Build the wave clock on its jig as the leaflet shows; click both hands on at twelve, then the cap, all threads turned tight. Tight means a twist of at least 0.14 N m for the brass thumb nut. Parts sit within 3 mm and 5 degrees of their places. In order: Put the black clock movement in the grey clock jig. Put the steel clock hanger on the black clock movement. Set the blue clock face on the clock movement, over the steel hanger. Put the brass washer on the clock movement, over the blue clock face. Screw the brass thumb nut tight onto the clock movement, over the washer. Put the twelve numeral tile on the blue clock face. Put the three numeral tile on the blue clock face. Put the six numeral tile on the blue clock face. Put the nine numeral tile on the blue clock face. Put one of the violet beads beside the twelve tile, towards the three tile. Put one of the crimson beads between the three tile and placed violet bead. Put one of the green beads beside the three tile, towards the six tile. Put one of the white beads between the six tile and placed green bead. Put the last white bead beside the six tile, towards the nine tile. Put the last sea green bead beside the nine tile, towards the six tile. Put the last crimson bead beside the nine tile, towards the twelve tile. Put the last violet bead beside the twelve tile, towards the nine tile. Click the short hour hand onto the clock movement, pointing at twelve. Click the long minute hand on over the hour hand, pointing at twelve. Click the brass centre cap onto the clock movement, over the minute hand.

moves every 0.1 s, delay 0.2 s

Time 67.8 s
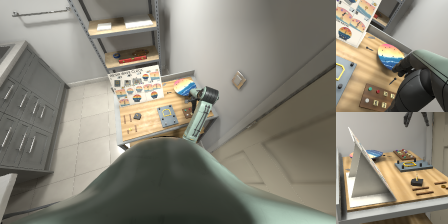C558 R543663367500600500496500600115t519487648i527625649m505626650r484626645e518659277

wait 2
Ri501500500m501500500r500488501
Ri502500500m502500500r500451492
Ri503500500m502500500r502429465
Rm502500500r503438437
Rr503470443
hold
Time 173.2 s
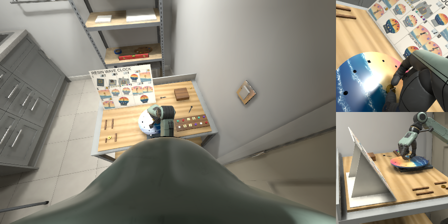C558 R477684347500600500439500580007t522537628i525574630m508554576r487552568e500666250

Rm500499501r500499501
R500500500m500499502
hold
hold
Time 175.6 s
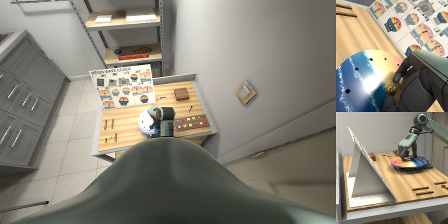C558 R477686346500600500439500580019t522529629i523582630m508552588r487549578e500666248

R501495500i499501501
R501486500
R493481498
R481483493
R468491488
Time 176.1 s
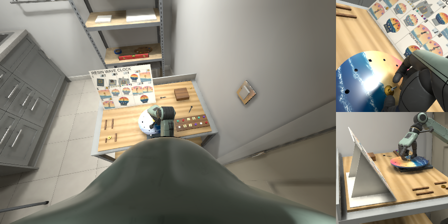C558 R477683346500600500439500580019t522530629i523583631m508552589r487548580e500666249

R458500484
R453506482
R452508482
R452508482
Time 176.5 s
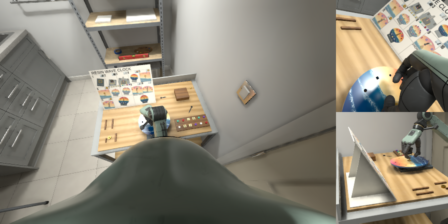C558 R464679342500600500440500580019t522530629i523583631m508552589r487548580e499666248

R452507481
R452507481
R452507482
R452508483
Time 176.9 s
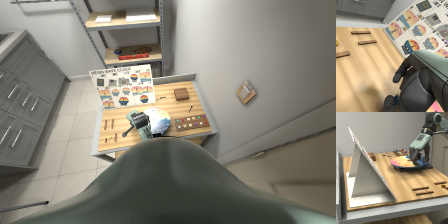C558 R442682333501600500440500580019t522530629i523583631m508552589r487549580e499666246

R452508482
R451507482
R452507482
R457506484
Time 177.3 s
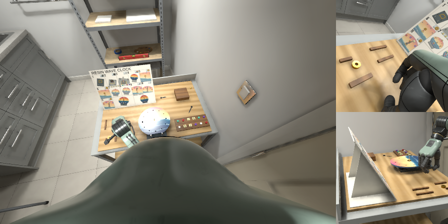C558 R420686325501600500440500580019t522530629i523583631m508552589r487548580e495666248

R465505487
R477503491
R491501496
hold
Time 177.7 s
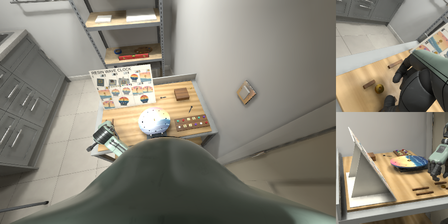C558 R401688318501600500440500580019t522530629i523583631m508552589r487548580e488665252

hold
hold
R500509501t500502500i500498500
R501517501t500501499i500499499
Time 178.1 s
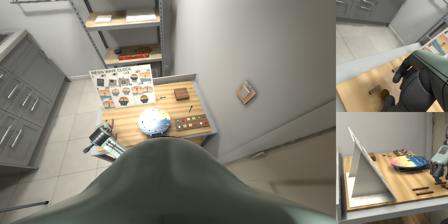C558 R399689317500600500439500580019t522530629i523583631m508552589r487548580e487665252

R501518500t500503499i501496499m500500498r500500498
R501513500t500502500i500497500m500500501r500500501
R500507500t500501500i500498500m500501500r499500500
Rt500503499i500497499m500500498r500500498
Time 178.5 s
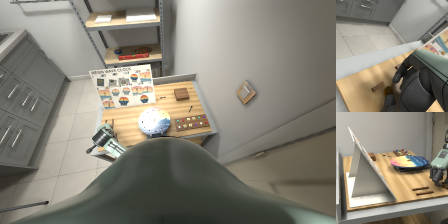C558 R399694317500600500439500580016t522531628i523582630m508552589r487549579e489665251

Rt500501500i500499500m500500501r500500501
Ri500498500m500499500r501500500
Rm500500502r500500502
Rt500503500i501496500
Rt500504500i501495500
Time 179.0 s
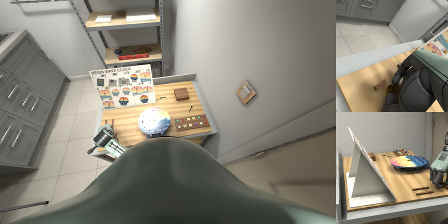C558 R399696317500600500439500580012t522534628i523578630m508552589r487548579e489666251

Rt500504500
Rt500503500i500495500
Rt500498500i499500500
Rt500500499i500498499m500500499r500500499
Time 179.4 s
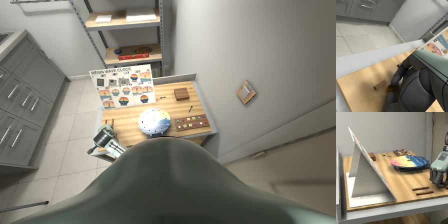C558 R399696317500600500439500580007t522537629i524574630m508552590r487548580e489666251

Rt500502498i500497498m500500496r500500496
hold
Rt500503499i500497499m500500496r500500496
Rm500500496r500500497
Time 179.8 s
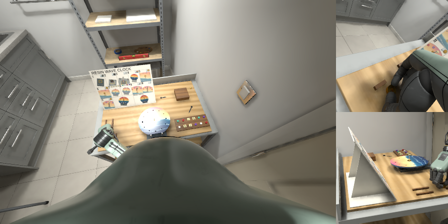C558 R399696317500600500439500580006t522537628i524572630m508553587r487549578e489666251

Rr500501497
Ri500496499
R500500500i501496499m500500499
R500495500
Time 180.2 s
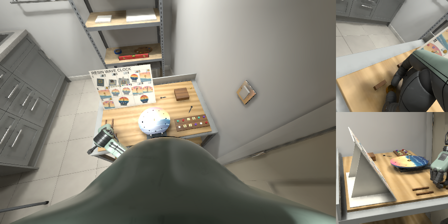C558 R399696317500600500439500580006t522537628i524572630m508553583r487549574e489666251

R500487500
R501476501t500504499i500495498m500500499r500500499
R504469502500499500500t500505499m500500498r500501498
R514470505500494500500t501506498i501494497m500500497r500501497
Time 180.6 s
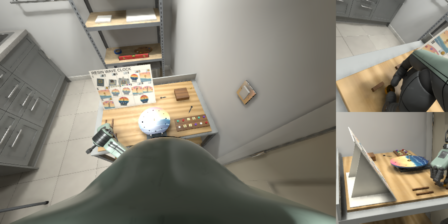C558 R399692317500600500439500580005t522537628i524571630m508553582r487550573e489665251

R525475509500489500500t501507497m500500497r500501497
R534481513500486500500t501508497i501493497m500501497r500501497
R537486514499485499500m500501497
R534491514499485499500
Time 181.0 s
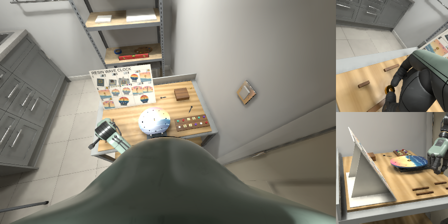C558 R407680320500600501430499572005t522537629i524571630m508553579r486551570e488665253

R530496513500486500500
R525499510500489500500
R518500506500493499500
R509500503500497499500
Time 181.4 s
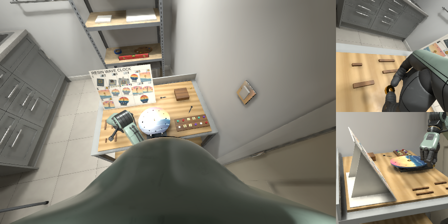C558 R422676326499600500416499555005t522538629i524571631m508554576r486551568e492665254

R503500501
hold
hold
hold
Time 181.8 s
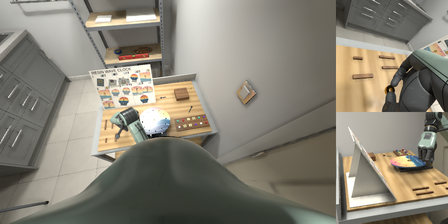C558 R426676327500600500414500551005t522538629i524571631m508554576r486551568e493666255

hold
Re501496498
R500501500e502493497
R500501500e503491495
Re504489494
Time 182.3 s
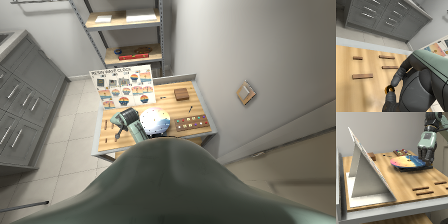C558 R426677327500600500414500551005t522538629i524571631m508554576r486551568e493666255

R500500500e504487494
Re504486493
Re505484493
Re505483493
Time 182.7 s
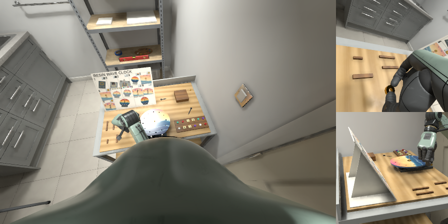C558 R426683327500600500414500551005t522538629i524571631m508554576r486551568e495667252

Re505482493
Re504481493
Re504481493
Re504481494
